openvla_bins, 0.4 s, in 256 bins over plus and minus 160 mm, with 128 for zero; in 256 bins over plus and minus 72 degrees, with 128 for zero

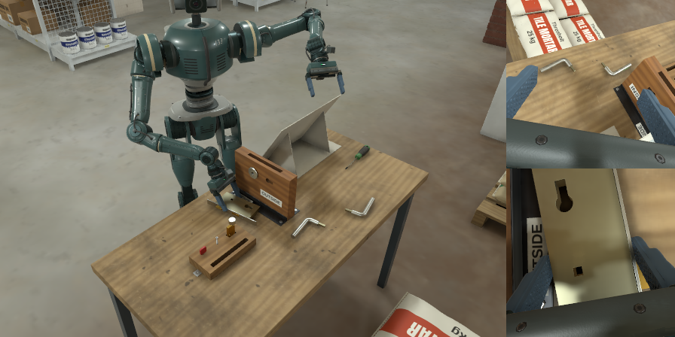R -86 133 1664, 39 87 30, -55 48 -68, 85. L 286 -294 1600, 17 94 -29, -98 12 -17, 110. Base. Camera 1131, 0 -80 -60

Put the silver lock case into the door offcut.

126 97 103 126 127 127 174 88 140 101 135 143 146 140 128 128 128
